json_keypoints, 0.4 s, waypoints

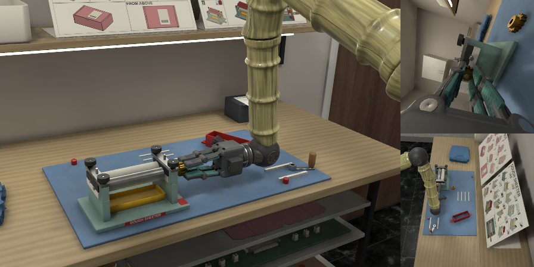R 385 -718 89, 97 23 1, 1 0 -100, 18. Base. Camera 653 220 562, -28 -89 -37, -96 29 3
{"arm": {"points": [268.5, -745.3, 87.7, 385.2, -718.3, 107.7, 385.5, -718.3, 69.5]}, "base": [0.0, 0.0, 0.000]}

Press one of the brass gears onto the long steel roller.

{"arm": {"points": [278.8, -743.0, 87.3, 395.7, -716.0, 102.2, 395.8, -715.9, 73.6]}, "base": [0.1, 0.0, 0.001]}
